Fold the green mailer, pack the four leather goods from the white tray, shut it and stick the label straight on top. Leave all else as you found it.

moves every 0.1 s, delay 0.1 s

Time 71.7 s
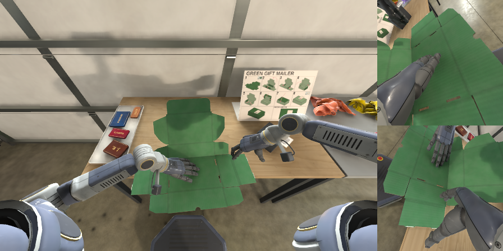C549 R568634324521598493405522522096t515488623i524606624m506606625r490541566l478539560e625550267 L486657307488599497404487475033t556396575i527356596m504342595r482354596l460377585e398609271 E500549

R534499540497488499500 Li500501502m500507508
R528500534497490499500 L497503499499500503500m499507509r500500501
R521500525498492499500 Lr499500500
R511500513 Li500500501m499508509r499501501
R503499503 Li500500499m499510511
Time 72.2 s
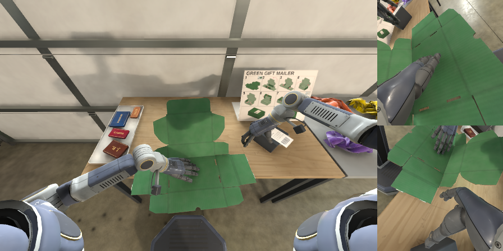C549 R585634343523597492403523500096t515488623i524606624m506606625r490541566l478539560e620557280 L486657307488599497404488475032t556396575i527356597m505342596r483355597l460377585e397609270 E500549

Li500501501m499510512r500501501
Lm499509511r500500499
Li500499499m500510512
Lm500511512r500499498
Li500499498m500512513r500499497
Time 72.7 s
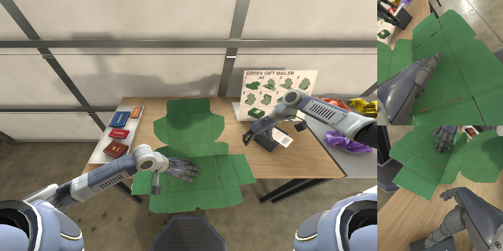C549 R586634344524597492403524500096t515488623i524606624m506606625r490541566l478539560e620558281 L486656307489599498404489475030t556396575i527358599m504344599r482357600l460377585e397610270 E500549

Li500498496m500513513r500499497
Lr500498496
Li500498497r500498496
R498499500 Li500497497m499513513r500497494
Lr500496493
Lr499495492
R500500499i500501500 Lm500514513
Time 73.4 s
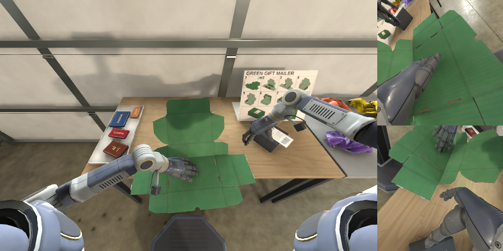C549 R585633344524597492403524500096t515488623i524606624m506606625r490541566l478539560e620558281 L486656307489599498404489474031t556396575i526356597m504345600r483356599l460377585e397610269 E500549

Rt521513503i500508497m500504499r500499501 Li500501500m500514514r500498497
Rt551542495i501518491m500514497r500501520l501499507
Rt559572477i502531479m499528492r496531550l496510532 Li500501501
Rt533588457i503530476m498536484r493584543l486548543 Lm500514514r500499498
Rt495577457i502519482r493601509l480578521 Lr500499498
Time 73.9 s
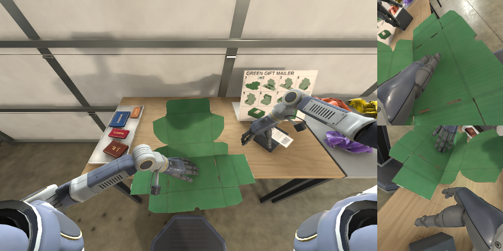C549 R585634344524597492403524500083t565525619i525624615m506621623r489542590l480538571e620558281 L486656307490599498404489474030t556396575i526356596m504346601r483356599l460377585e397610269 E500549

Rt480547472i501506493m499515489r497569486l483569497 Lr500498497
Rt482520489i500502497m500509491l494540482 Lm500515514
Rt490507497r500509491l500513489
R499501501500499500500t494503499l501506494 Lr499497497
R497509507500497500500
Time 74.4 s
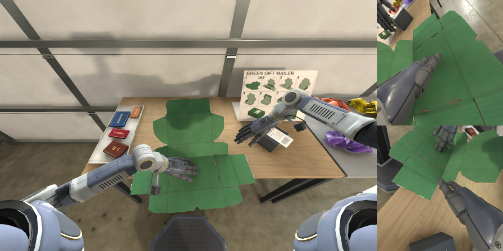C549 R585634344524597492403524500031t559602576i527643597m505652604r483640602l459620588e620558281 L486656307490599498404490474030t556396575i526357597m504346602r483357600l460377585e397610269 E500549

R494519514500494500500t498501499e488511522 Lr499497496
R491530522500491499500
R488534525500490499500l500500499 Lr501500500
R479526517500492500500l501500500 Lr500501501
R473513505500495500500e486506515
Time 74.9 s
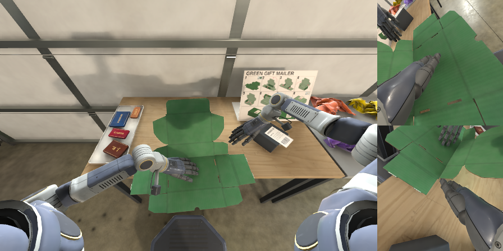C549 R582646353525597495404524488030t555604574i527643597m505653602r483645597l460623585e612566293 L486656307490599498404490474030t556396575i526357597m504347602r482354596l460377585e397610269 E500549

R476499492e498496503
R483489482e509490490
R489484477501500500500e513487486
R491482476
R490484478
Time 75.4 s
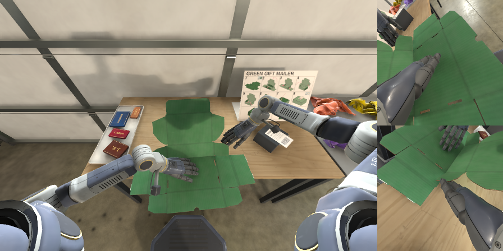C549 R571646349525597496404524483029t555604574i526643597m505653602r483645597l461623585e612564293 L486656307490599498404490474030t556396575i526357597m504347602r482355597l460377585e397610269 E500549

R489487483
R493493490i501501499
hold
Ri502501499 Lm500513512
Ri502501499
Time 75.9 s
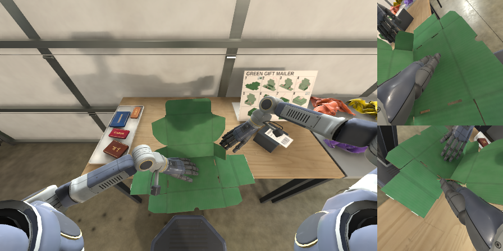C549 R568641341525597497404524484029t555604574i526643597m505653602r483645597l461623585e615561288 L486656307490599498404490474030t556396575i526357597m504347602r482355597l460377585e397610269 E500549

R501498500
R505491500
R511483500i501501498
R515476501i501502498e503487495
R516473499499501500500i500501498e504485492 L496504498
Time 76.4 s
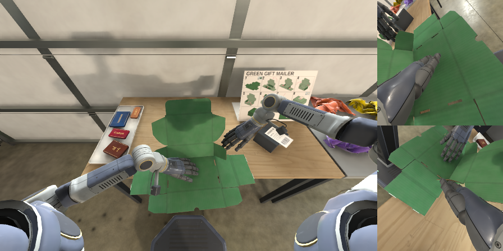C549 R570637342525597497404524483029t555604574i527643597m505653602r483645597l461623585e616559287 L486656307490599498404490474030t556396575i526357597m504347602r482355597l460377585e397610269 E500549

R510474492498505501500i499500500e506486488 L496496498m500512512
R501477484497510503500i499499501e508488484 L496488498498499505500
R494483478496513503500i499499501e509490481 L495484498499495503500
R488488475496515503500e508491481 L493484497500491500500m500507506
R485489476496514503500e507492482 L492487496501487498500m500496496
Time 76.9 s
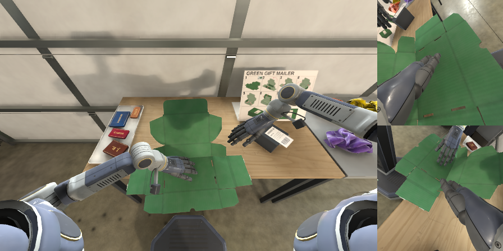C549 R573624335521597489402521495030t555604574i527644596m505653602r483645597l461623585e620551279 L485652307488599497405487471024t556396575i526357597m504358613r482355597l460377585e397609270 E500549

R486491479496512503500e506494484 L493491496502485497500m500491492
R492495488498507502500 L494493497503484496500m500490491
L495494498503484496500m500492492
L495494499502484496500
L496493499502484496500
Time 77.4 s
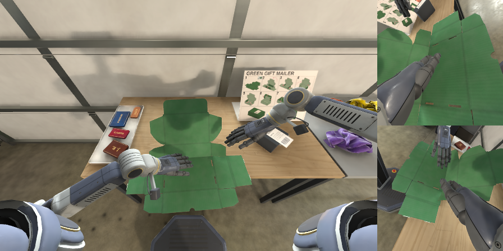C549 R568621327515597482402517511029t555604574i527643597m505653602r483645597l461623585e623548272 L482647306495600498416495446028t556396575i526357597m504349605r482355597l460377585e395612258 E500549

L497493499503484496500
L498494499503486497500
L499497499501493498500m500500499
hold
L499500500500500500500
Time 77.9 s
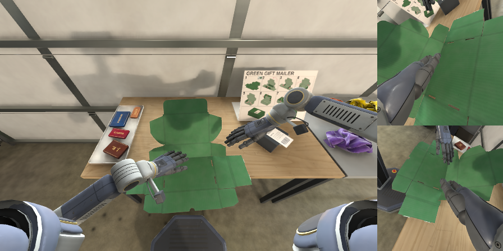C549 R568621327514597482402517511029t555604574i527643597m505653602r483645597l461623585e623548272 L481644306502600502432502426030t556396575i526357597m504347603r482355597l460377585e397615248 E500549

hold
B499500500
B492499500
B481498500
B468497500
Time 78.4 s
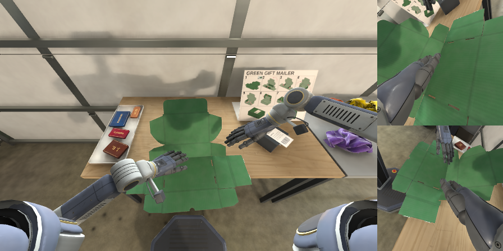C549 R568621327515597481402517511029t555604574i527643597m505653602r483645597l461623585e623548271 L481644305502600501432502426030t556396575i526357597m504347602r482355597l460377585e397615247 E500549

B457496500
B448495500
B442494500
B438494500
B438494499
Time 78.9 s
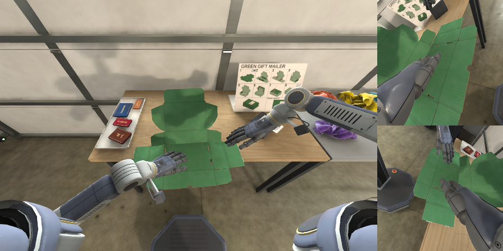C549 R568621327515597482402517511029t555604574i527643597m505653602r483645597l461623585e623548272 L481643305502600502432502426030t556396575i526357597m504347602r482355597l460377585e397615248 E500549

B440494499
B445495500
B452496500
B461496500
B472497500
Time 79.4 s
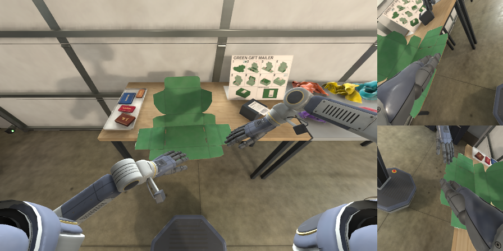C549 R568621328514597482402517511029t555604574i527643597m505653602r483645597l461623585e623549274 L481643306502600502432502426030t556396575i526357597m504347602r482355597l460377585e397615249 E500549

B485499500
hold
hold
hold
hold
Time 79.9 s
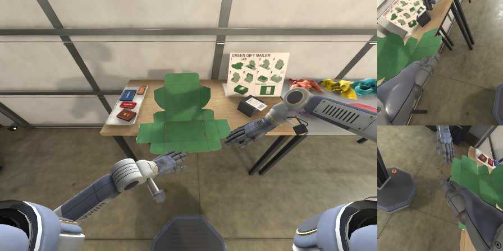C549 R568621328514597482402517511029t555604574i527643597m505653602r483645597l461623585e623549273 L481644306502600502432502426030t556396575i526357597m504347602r482355597l460377585e397615248 E500549

hold
R492501504 L505508498501497499500
R484505513500501500500 L511519500502494499500
R475509520499502500500 L514527502502492499500
R470511525499502500500e483506534 L515531502502491499500
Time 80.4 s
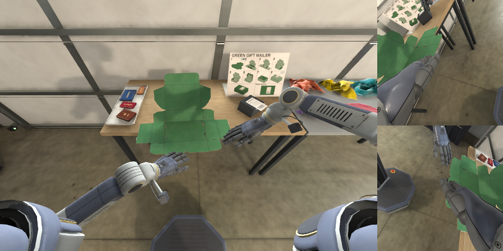C549 R565622330514597481402517511029t555604574i527643597m505653602r483645597l461623585e621550277 L483648306502600503436504423030t556396575i526357597m504347602r482355597l460377585e399617247 E500549

R467511527500502500500 L511531500501493499500
R467510526500502500500 L506528499501496499500e498499504
R466511526500502500500 L502525499501498499500e496496506
R466511527500502500500 L501521500500498500500e499499502
R466511527500502500500 L500511500500499500500e502501499
